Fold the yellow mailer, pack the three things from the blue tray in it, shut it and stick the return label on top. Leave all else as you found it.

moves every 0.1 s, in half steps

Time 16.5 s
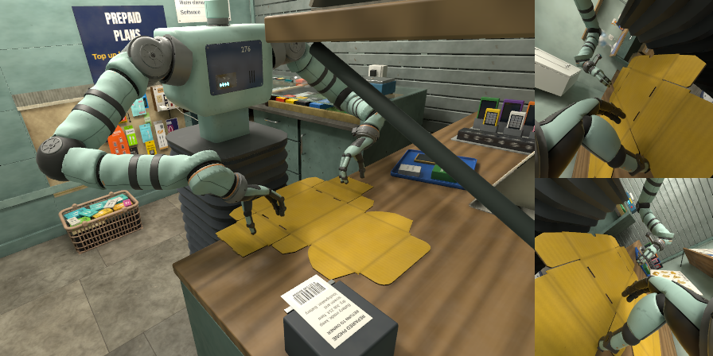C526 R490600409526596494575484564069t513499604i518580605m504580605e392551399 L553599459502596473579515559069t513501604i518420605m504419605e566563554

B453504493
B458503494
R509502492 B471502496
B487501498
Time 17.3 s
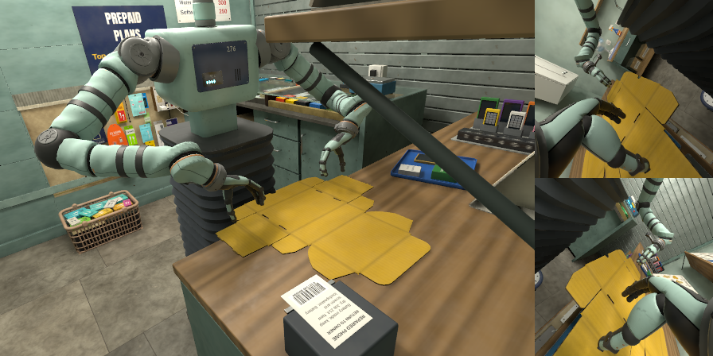C526 R480600421526596493576484563069t513499604i518580605m504580605e380551415 L543599470502596473580515558069t513501604i518420605m504419605e556563566

hold
R499494489511510499500t500505500i500495500m500495500 L487498497501484498500
R506494464524520499500t500511500i500489500m500489500 L481504485504468498500
R507494457528522500500t500512500i500488500m500488500 L480506481505464497500
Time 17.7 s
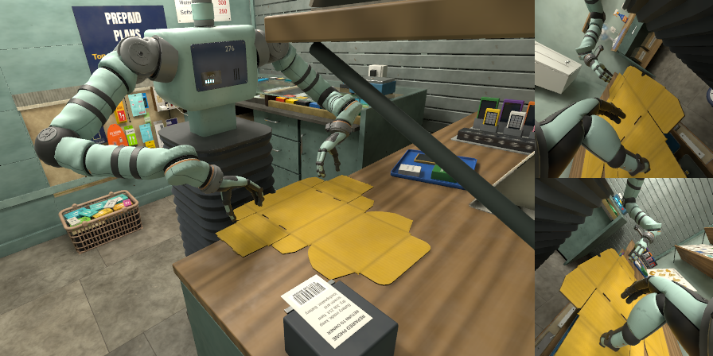C526 R480599417526597502581477553056t513505605i518573605m504573605e380551415 L540600469507597476570512570069t513501604i518420605m504419605e555564566

R506494458530522498500t500512500i500488500m500488500 L478506482504464495500
R503492461530522498500t500511500i500488500m500488500 L476504485504462495500e464536491
R502492466527522499500t500511500i500488500m500488500 L475502487504462495500
R503494464527522499500t500510500i500488500m500488500 L476504485504464495500
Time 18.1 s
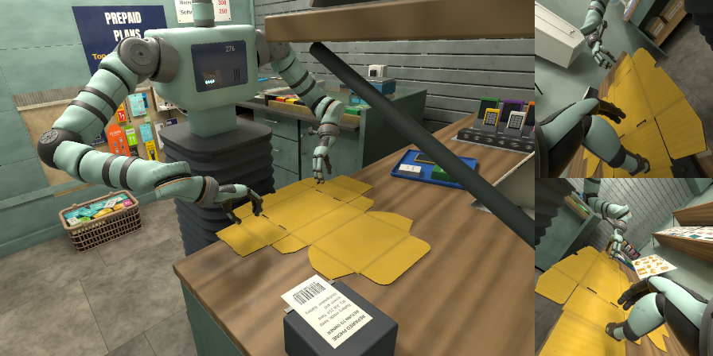C526 R481598409529594519589466532028t513518605i518559605m504559605e382552415 L535602465516597483548508588069t513501604i518420605m504419605e548571564

R505496463528522500500t500510500i500489500m500489500 L479506485504464495500
R509496464528522500500t500510500i500494500m500495500 L479506485504462495500
R512498463526522500500t500502499i500497499 L479512485504462495500
R512500466526522500500t501511496i500491497m500495498 L480524486504466495500
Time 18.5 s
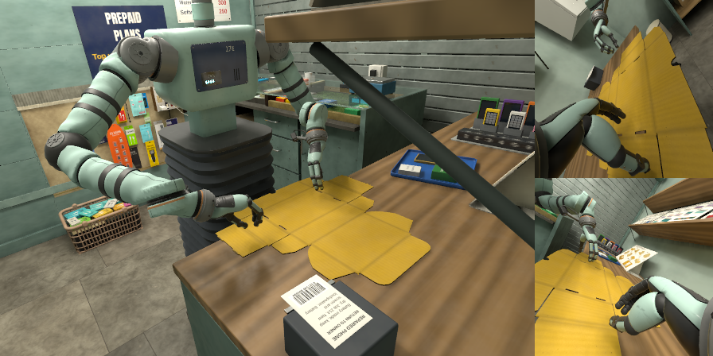C526 R484597400533588534592462509012t513526604i518550605m504552605e385554415 L531605461523597492521504598069t513501604i518420605m504419605e537579558

R514502467528522500500t500503500i500499500m500498500 L480534489505472497500
R517504467527522502500t500509498i500495499m500497499 L488524496503484497500
R521506468527522502500t501515494i499491496m500496498 L497506500497496497500
R522508469527522502500t499498501i500502501m500501500 L499500504487500494500
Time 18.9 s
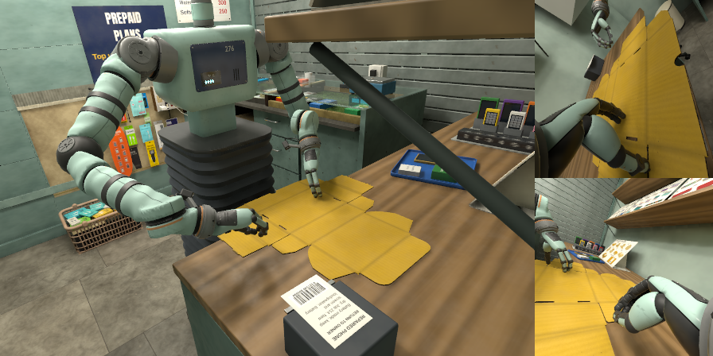C526 R488599393539579548592463485000t513537601i517544603m504547604e391556415 L529609460525596493511504599069t513501604i518420605m504419605e529583556

R524508471526522503500 L499502507479500488500
R518506478522518502500 L498500509477502487500
R514504486517514501500m500501501 L496500507479502488500t499500500
R513504487514512501500i500501500 L498502506480502489500
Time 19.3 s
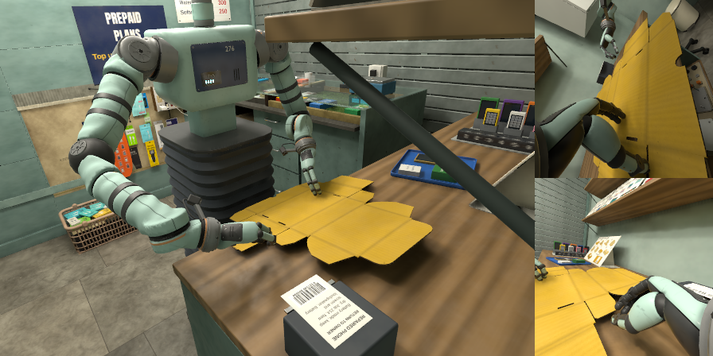C526 R491600388544572554590468469007t512530604i518549605m504550605e397558414 L528609461533592480512517598070t512502604i518420605m504419605e526583564

R514504486514512501500 L499502504482502488500
R519506477519516502500 L501502506477500484500t500499501
R524510473524520502500e542512506 L499502507472500480500
R526510472527522502500e548518511 L496500507474502478500
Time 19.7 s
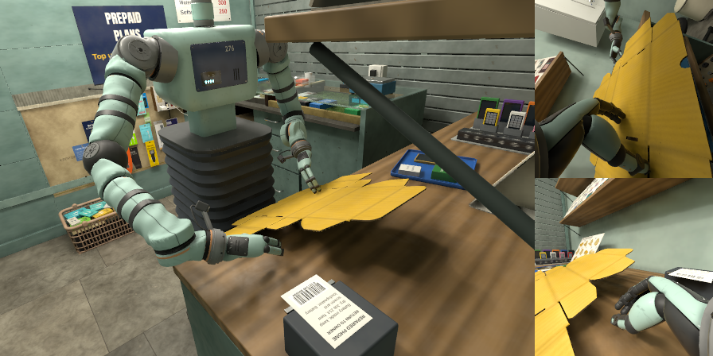C526 R497603383551561560585476452008t512529604i518549605m504550605e405560415 L528608461545581463515533593070t512502605i518420605m504419605e521583571

R529510477526520503500e545512508 L496500507474502478500
R545506505516512503500 L498502506477500484500
R560500534 L499502504485500487500t501498500
R567498544 L500500503491502492500
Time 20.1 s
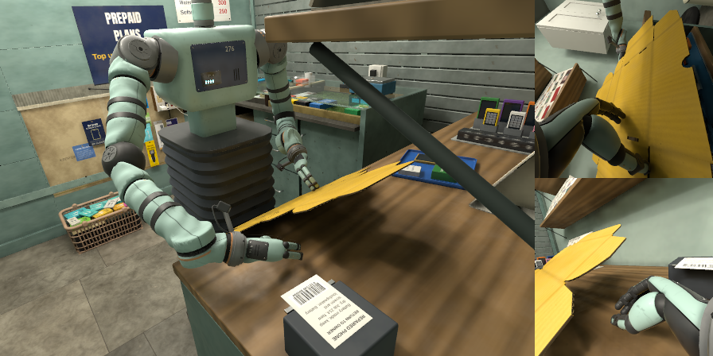C526 R508604385555556563581483444008t512529604i518550605m504550605e414562417 L528608461554570453520544588070t512502605i518420605m504419605e511584576

R569496546
R570496547
R563496543 Lt501498500
R537496528
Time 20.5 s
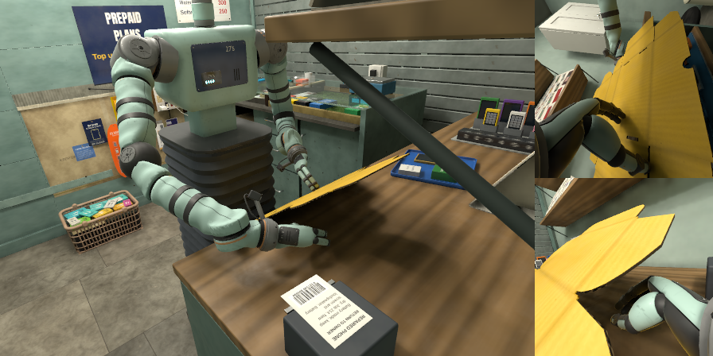C526 R522604394555556562581483444008t512529604i518550605m504550605e422564419 L528608461554569452521544587070t513502604i518420605m504419605e511584576

Lt501498500
hold
hold
R499498502
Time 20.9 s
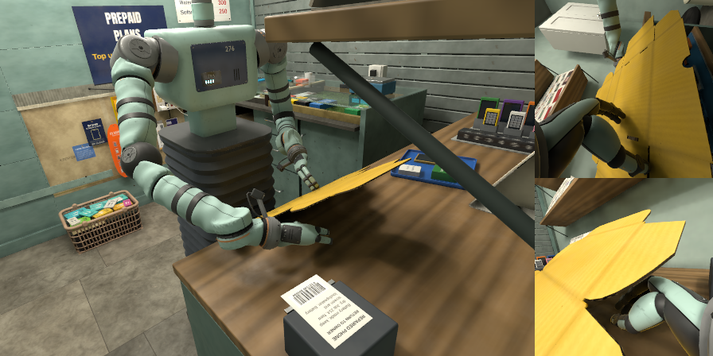C526 R522604395555556562581483444008t512529604i518550605m504550605e422564419 L528608462554569452521544587070t512502604i518420605m504419605e511584576

Lt501497500
L502498501502500501500
L501496498511498509500
L504496495523498516500
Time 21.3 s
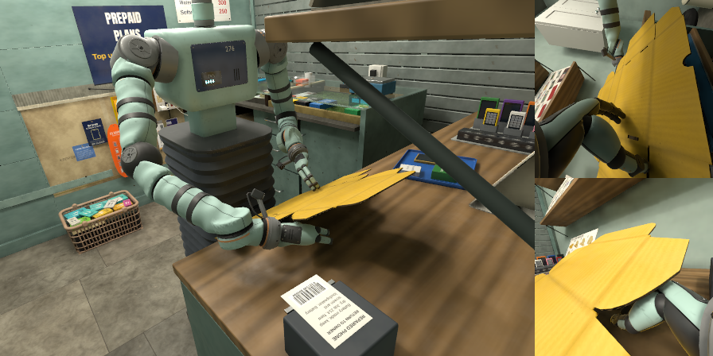C526 R522604395555556562581483444008t512529604i518550605m504550605e422564420 L528608461551575457518540590069t512501604i518420605m504419605e513584575

L502496494531498515500t501498501
L502496494535496511500
L501494496535496508500t501500501
L501496496535496508500t500501500
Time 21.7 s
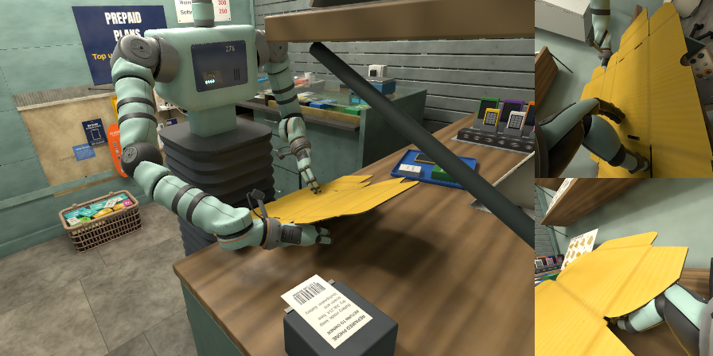C526 R523604395555556562581483444008t512529604i518550605m504550605e422564420 L528608461546586476514520597068t513500605i517419605m504419605e520585566

L502500494538498508500t500502500
L504504493537500505500i502502501
R501496498496498499500t501500500 L507508495525510497500
R503496500493494496500 L510510498513522490500
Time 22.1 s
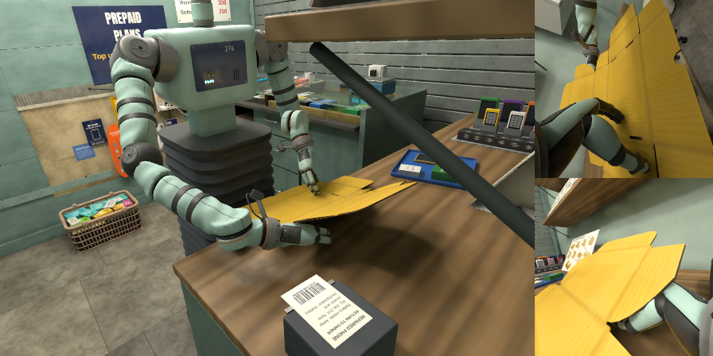C526 R522604395555556562582480445008t512529604i518550605m504550605e423564420 L528607460544590493519499598069t513502605i514420605m503419605e521586555

R504494501491492495500t501499500 L513512500509530486500
R503494503490492497500 L513512500504532485500
R502494501490492497500 L513512500501532486500i506500500
R502494501490490497500 L513512500503532484500
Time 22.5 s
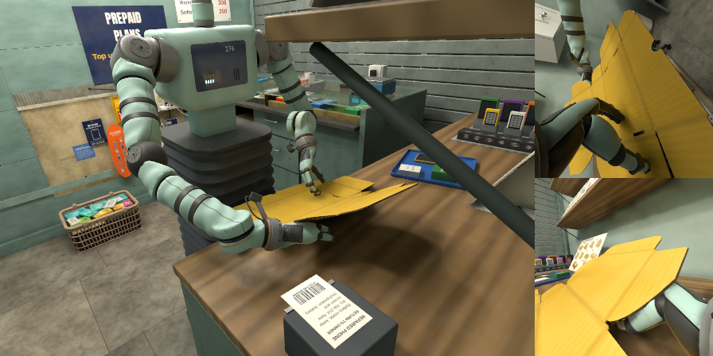C526 R523604395553558562584474453009t513528604i518550605m504550605e425564420 L531607459550584480542497591069t513502605i514421605m503419605e531582558

R500492503490490497500 L513512500501532486500i507500500
R498488506488488496500 L513512500497532487500i506500501
R498486509488486496500 L511514499494534488500i506499501
R498486509488486496500t501501500 L511514499494534488500i507499501
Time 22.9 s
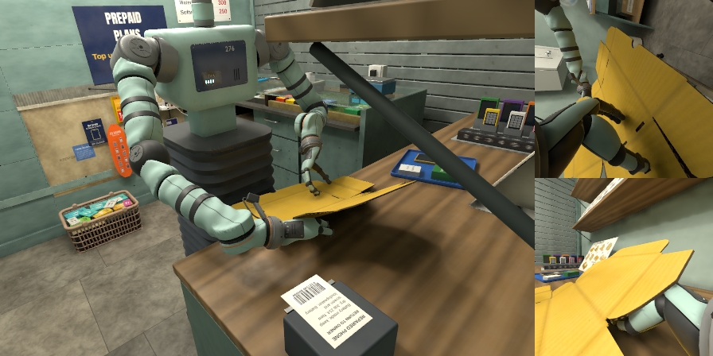C526 R522602396549561562587466464009t513528604i518550605m504550605e427563420 L533607458550578461563498578069t513502605i515421606m503419605e543575561

R497484510487484497500 L511514499494530488500
R497484510485482496500 L510516498493526489500
R494480511482480493500 L508518499493518496500i508499500
R494476513481476492500 L506520502493510502500
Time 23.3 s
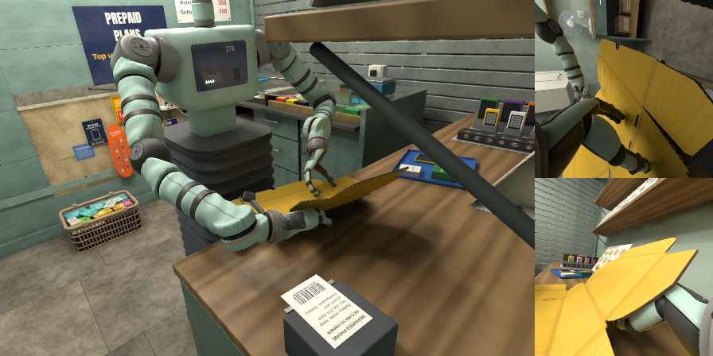C526 R521599399544566561589458482008t513529604i518550605m504550605e428562419 L534608457544572447575503566069t513502605i516420606m503419605e550569564

R493476518478472492500 L502516501496506502500i508499500
R492478519477472494500 L502514501498502499500i509500500
R491480521477472497500 Li505500500
R489480522477474497500 Lt502496501i500504501m500502500
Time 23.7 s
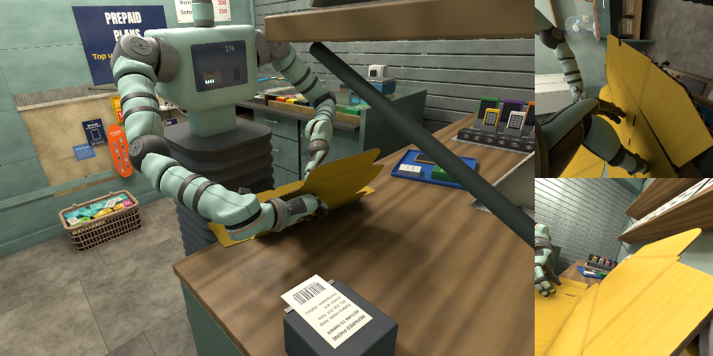C526 R519595403534575557588453509008t513529604i518550605m504550605e429559417 L534609457542571444576506565070t511501605i519418605m503419605e551568565

R488480524476474498500t500500501e489486486 L502508501504500498500t502491501i499507501m500504500
R486484527476474498500e486486486 Lt502490501i499508501
R483486530476474498500 Li500509501m500503500
R483486533476474498500 Lm500501500
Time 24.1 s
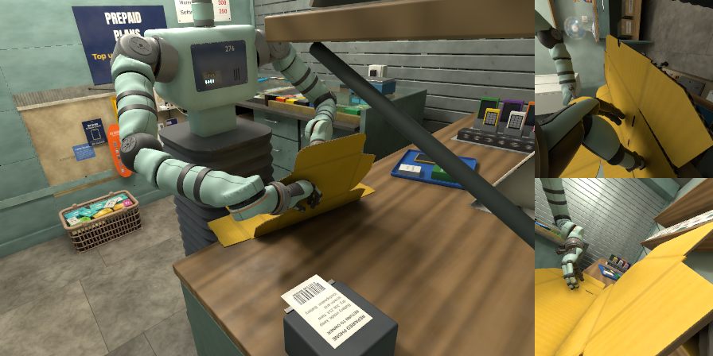C526 R516592409525584548583456535008t513529605i518550605m504550605e426557415 L534609457542571444576505564061t509496605i516420605m503423605e551568565

R485490534476476498500 Lt503497500i501506501m500499500
R485494537476478498500t500500499 L502506501500500497500t504500500i502504501
R489506542479486501500 L502506501495500493500t504502500i502503501m500498500
R493516546480494502500 L502506504492498491500t503503500i502502500
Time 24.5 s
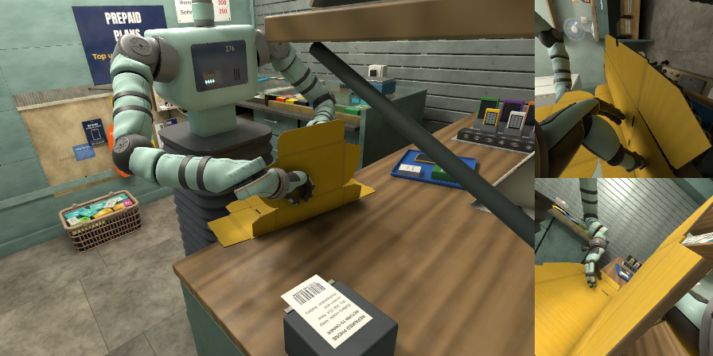C526 R513592415520591537577462552007t513529605i517549605m504550605e422557414 L534609457543569442577505564062t509496605i516420605m503422605e550568566

R497522544480498499500 L502506504492498491500i502501500
R501526540480498499500 L500506503492500491500t503504500m500499500
R502528533482498500500 L500506503494500492500
R498526527482500500500i501503501 L502506501495498493500m500499500
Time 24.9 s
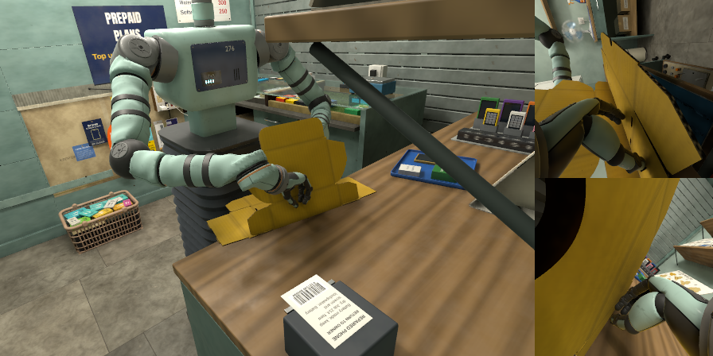C526 R513599424520596521576472558007t513529604i517548605m504550605e418561416 L534609457547562438577505564064t509498605i516420605m503421605e547571568

R496520520484500500500 Li502501500
R494516513488500498500 L502504501500500497500
R496510505i501504501
R498502496502500501500 Lt503502500
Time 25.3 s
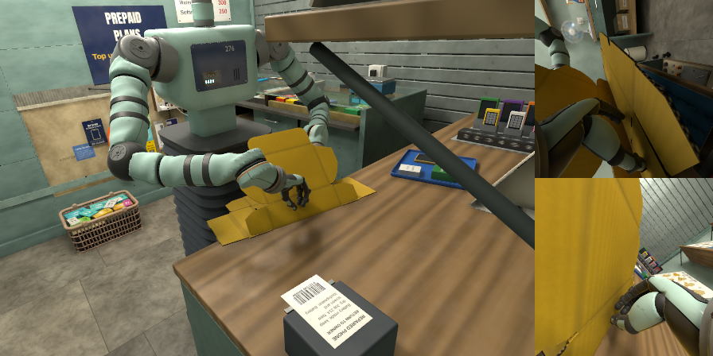C526 R512602426521597514576475560008t513529604i518550605m504550605e416562417 L534609457548561437577505564065t510498605i516420605m503421605e546571569

R498494480512500502500
R498486465520500501500 Li502500501
R499486458523500501500
R498490455523502501500i500499500
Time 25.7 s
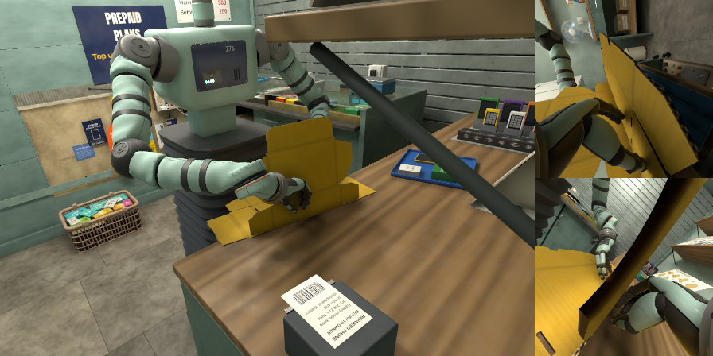C526 R512599418520594528576467556009t513529604i518552606m504550605e419560416 L534609457548561437577505563066t510498605i516420605m503421605e546571569

R500492456520502501500 Li502501500
R500496456517502501500i499498500 Lt503499500i502503500
R499504458513502500500 Lt503498500m500501500
R499508458508502499500
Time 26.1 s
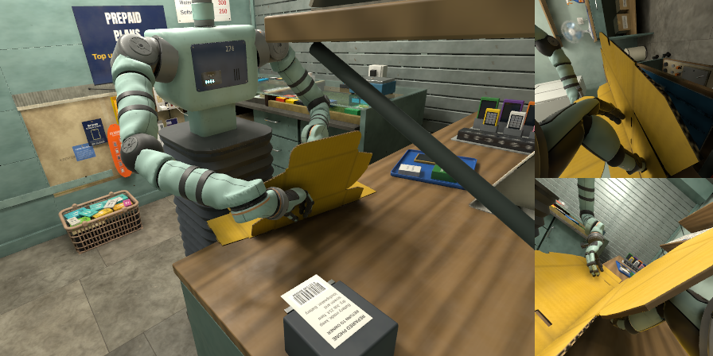C526 R512600408520589540577460550008t513529604i518550606m504550605e426558415 L534609457548561437577505564066t510499605i516420605m503421605e546571569

R504512454 Lt503499500i502502501
R505516455 Lt503500500m500499500
R504510473 Lt503501500
Li502501500
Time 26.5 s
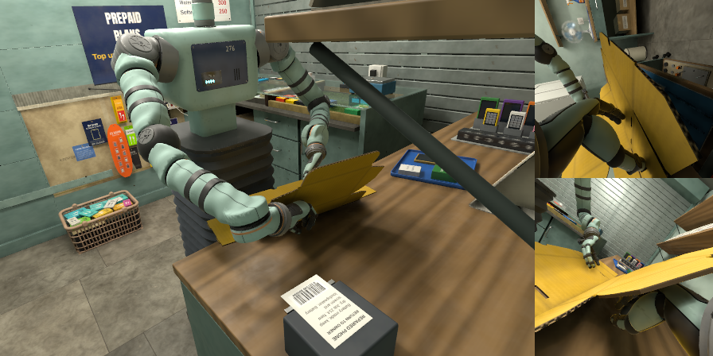C526 R513603401521589541577459549008t513529604i517550606m504550605e436553415 L534609457548561437577505563065t510498605i516420605m503421605e546571569

Lt503502500
hold
R496498499500502500500 L502506501
R488500493504512498500 L502508501
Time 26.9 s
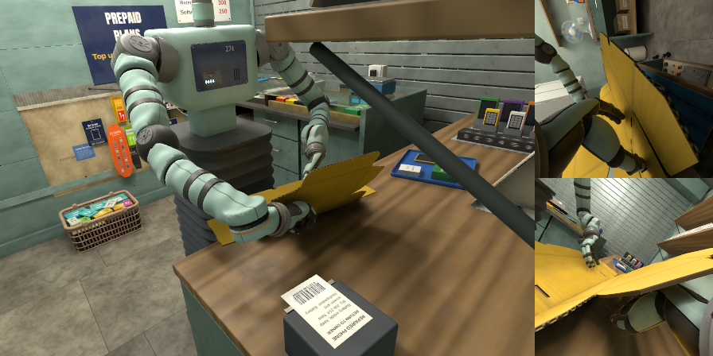C526 R512603400522589541578459548008t513529604i517550606m504550605e435553415 L534610457548561437577505563066t509499604i515420605m503420605e546571569

R477500487509522495500 L502512501
R470502483511526493500 L502512501
R469504485511528493500
R465506489512528495500
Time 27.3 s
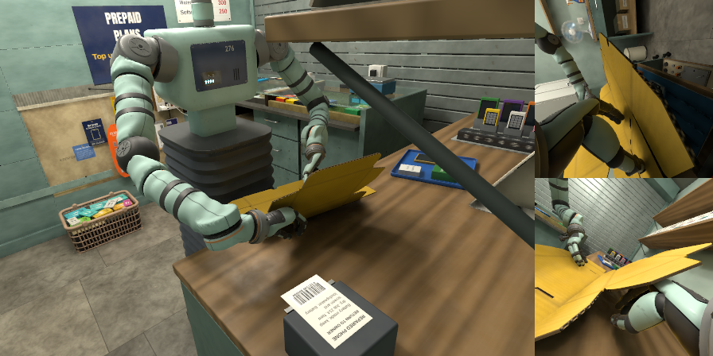C526 R507603397532585542583453531008t513529604i517550606m504550605e423559416 L534610457548561437577505563066t508499604i514420605m503420605e545572569

R458510494512528495500
R452510502511524493500
R446512510509520495500e421526524
R444514511509520495500e424522526
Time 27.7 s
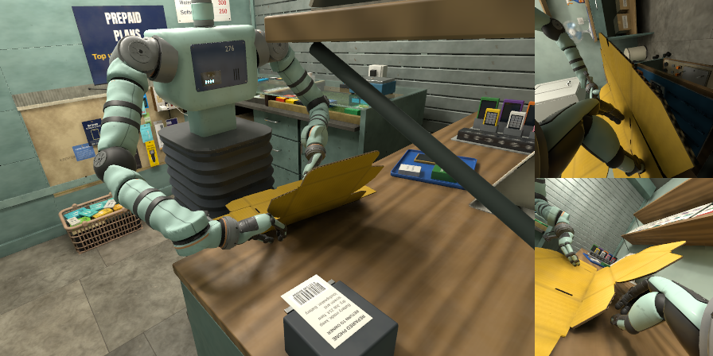C526 R495606398544580541585448508008t513529604i517550606m504550605e406566420 L534610457548561436577506563066t508499604i514420605m503420605e545572569

R446514515507518495500
R453506526498506493500
R462498536489494491500
R474492538482488490500i500499499
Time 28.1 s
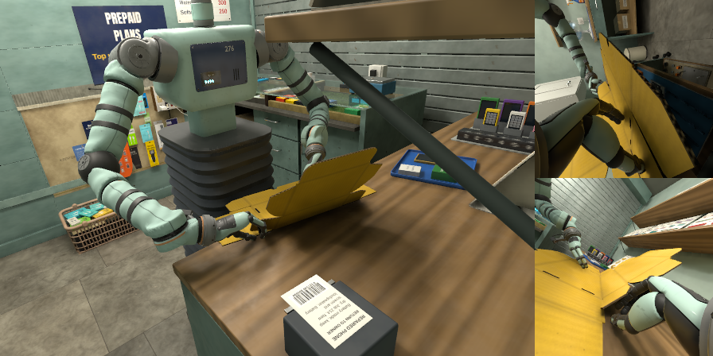C526 R486607404550579536582444509008t513529604i517550606m504550605e392570427 L534610457548561436577506563066t508499604i514420605m503420605e545572569

R483486540475484490500
R494480542473482488500
R506480543472482490500i501500500
R517482545472486500500
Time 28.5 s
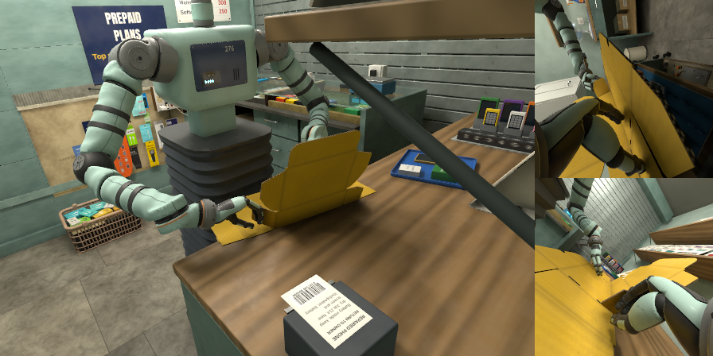C526 R485604412552581526576442528008t513529604i517549605m504550605e386571431 L534610457548561436577506563066t508499604i514420605m503420605e545572569

R529484544472488508500
R541488536474492513500i500501500
R548492524477494515500
R552498509486496511500
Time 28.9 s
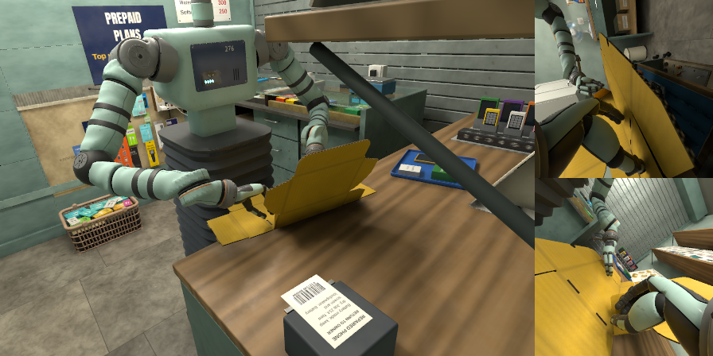C526 R494602419542590511579458545007t513529604i518549605m504548605e389569427 L534610457548560436577506563066t508499604i514420605m503420605e545572569

R550504499493500505500m500502500
R531502500499500502500
R507498504
R488494521m500502501
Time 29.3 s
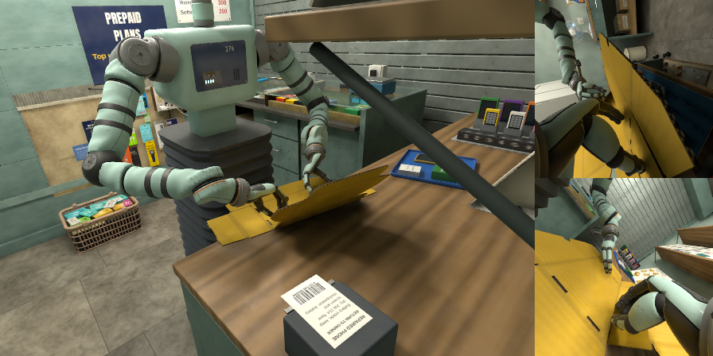C526 R499603420541591510579459545008t513529604i518549605m504549605e396569425 L534610457548561436577506563066t508499604i514420605m503420605e545572569

R477486538m500502501
R476468532
R482450516m500501501
R486440507
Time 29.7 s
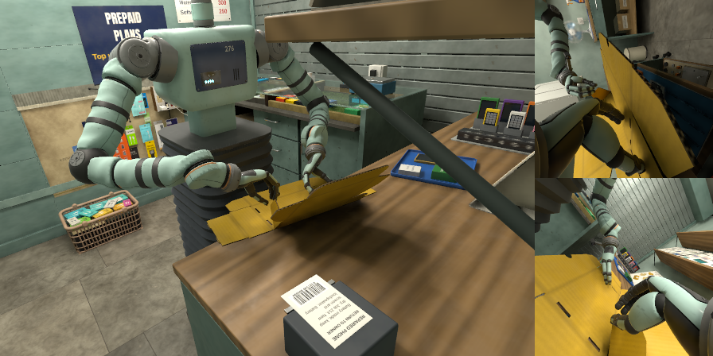C526 R494595426541591510579459545009t513529604i518549605m504551606e389567425 L534610457548560436577506563066t508499604i514420605m503420605e545572569

R489442504m500499500
R494464501
hold
hold
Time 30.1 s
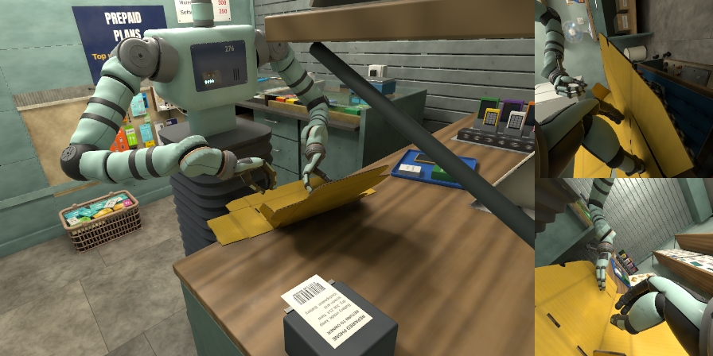C526 R492589426541591510579459545008t513529604i518549605m504550606e387563422 L534610457548560436577506563066t508499604i514420605m503420605e545572569

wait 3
R501498498
hold
R503498500
hold
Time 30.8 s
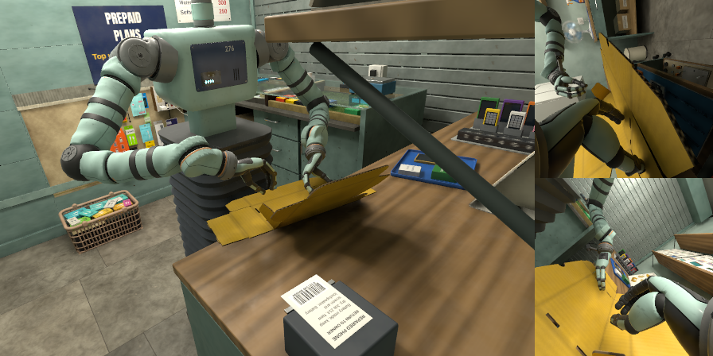C526 R493589426541591510579459545008t513529604i518549605m504550606e387563422 L534610457548561436577506563066t508499604i514420605m503420605e545572569

hold
R463498501491496511500
R425500500482490522500
R415502500481488526500
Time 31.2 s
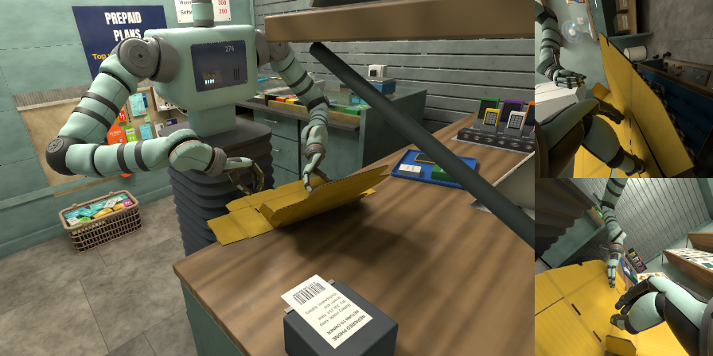C526 R484589426533594505580469551008t513529604i518549605m504550605e381558420 L534610457548561436577506563066t508499604i514420605m503420605e545572569

R415502500481486526500
R415504503481486526500
R417508507481488526500
R427524523486490520500 L503506500508498494500
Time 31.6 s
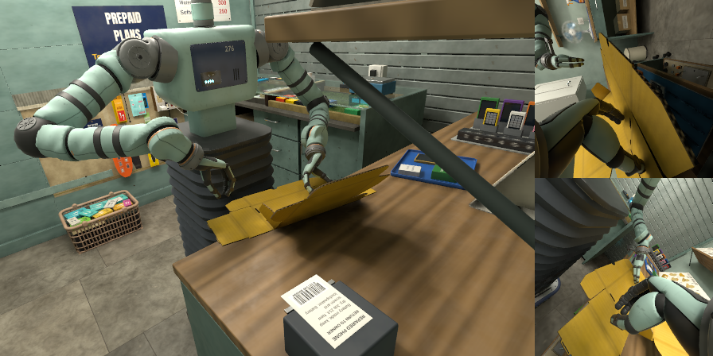C526 R465591426515599493579493561008t513529604i518549605m504550605e369546418 L534610457548560436577506563066t508499604i514420605m503420605e545572569

R441546540491492514500 L503504500513498487500
R460564542 L501502498513500485500
R477574535 L501500498513500485500t501501500
R489572520 Lt500502500i504500501
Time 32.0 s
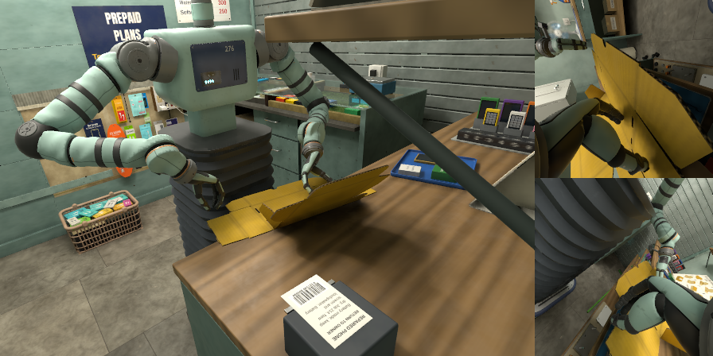C526 R455607435510599490577499564008t513529604i518549605m504550605e363549425 L533609457554560441577493564068t512500605i513420605m503420605e545572567

R500560500 L503504500507498495500i505500501
R509534486 Lt500501500
R512508476e513512497 Li506500501
R513498472 L504508498503500497500i507501500
